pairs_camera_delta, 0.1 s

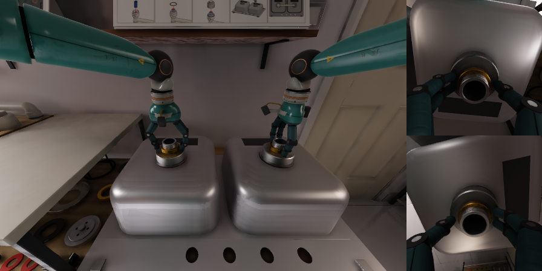R 258 31 454, 1 87 49, 15 -49 86, 67, tips 0 -42 145, 12 42 147, -12 41 146. L -113 31 455, -1 86 50, -100 3 -7, 67, tips 0 43 145, 12 -41 147, -12 -41 147. Base. Head 0 30. Camera 268, 0 -87 -50

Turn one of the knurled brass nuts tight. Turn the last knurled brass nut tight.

R: position x=+1 y=+1 z=+1 rotation rx=+0.0 ry=-22.1 rz=-12.7 grip=+1 index index_x=+0 index_y=+0 index_z=+0 middle middle_x=+0 middle_y=+1 middle_z=+0 | L: rotation rx=+0.0 ry=-22.5 rz=-13.0 grip=+1 thumb thumb_x=+0 thumb_y=+0 thumb_z=+0 index index_x=+0 index_y=+0 index_z=+0 middle middle_x=+0 middle_y=+0 middle_z=+0 | base forward=+0 left=+0 turn_left=+0.0
